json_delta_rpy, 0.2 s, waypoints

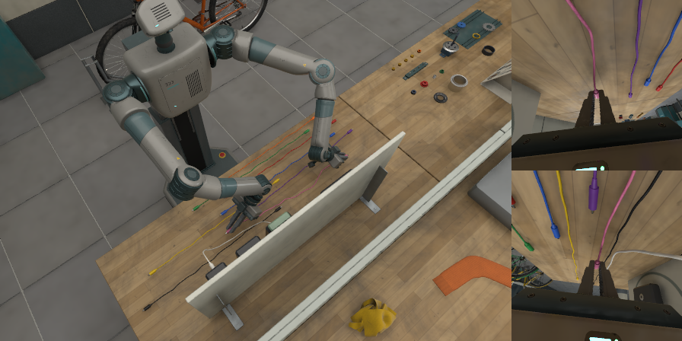R 604 -153 885, 4 -71 -71, 100 5 1, 12. L 648 500 875, 9 70 -71, -99 13 0, 12. Base. Camera 1098 -351 2341, -39 28 -88, 62 79 -3

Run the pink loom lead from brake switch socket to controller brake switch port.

{"right": {"position": {"x": -2.5, "y": 15.6, "z": 44.3}, "rotation": {"roll": 0.0, "pitch": 0.1, "yaw": 12.0}, "grip": 0.00}, "left": {"position": {"x": -13.8, "y": -16.7, "z": 17.6}, "rotation": {"roll": 0.4, "pitch": 0.1, "yaw": -2.5}, "grip": 0.00}}
